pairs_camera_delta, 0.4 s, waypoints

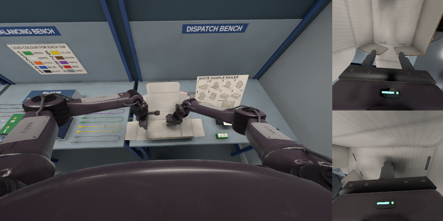R 17 108 851, -42 49 77, 91 19 37, 0. L -137 87 768, 0 45 89, 2 89 -45, 67. Base. Camera 793, 0 -53 -85

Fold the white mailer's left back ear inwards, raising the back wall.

R: position x=+2 y=+5 z=+8 rotation rx=-0.5 ry=+0.5 rz=-0.2 | L: position x=-3 y=+13 z=+15 rotation rx=+1.5 ry=+0.1 rz=+0.3 grip=-21 | base forward=+0 left=+0 turn_left=+0.0
